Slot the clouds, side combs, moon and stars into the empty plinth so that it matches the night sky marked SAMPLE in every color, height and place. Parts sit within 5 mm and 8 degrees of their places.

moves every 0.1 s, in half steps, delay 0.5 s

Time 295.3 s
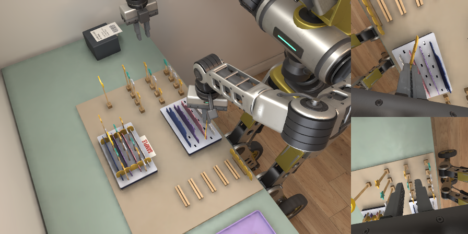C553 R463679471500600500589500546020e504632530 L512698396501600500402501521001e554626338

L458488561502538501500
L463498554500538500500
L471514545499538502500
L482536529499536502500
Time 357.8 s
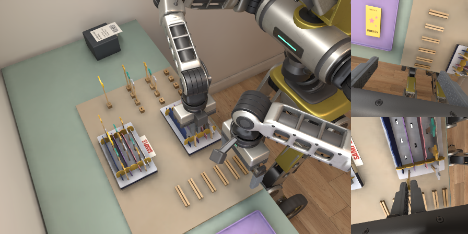C553 R503702388500600500589500546006e489630457 L528678345500600500455500589110e593629313

R453498584e486492584
R449500593
R448500600
R447500601
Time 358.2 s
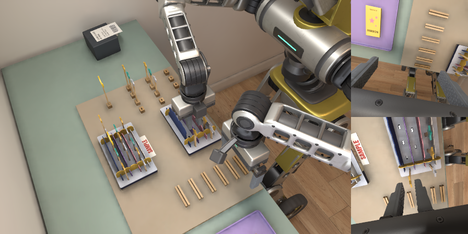C553 R502695390500600500589500546020e490627459 L528678345500600500455500589110e593629313

R448500600
R448500600e514512592
R447500597e521510590
R449500593
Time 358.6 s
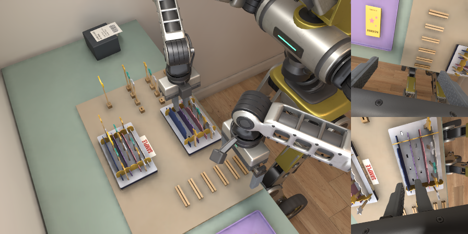C553 R492695408500600499589500546020e487626477 L528678345500600500455500589110e593629313

R457502582
R466504564502500501500
R479512539
R488520518
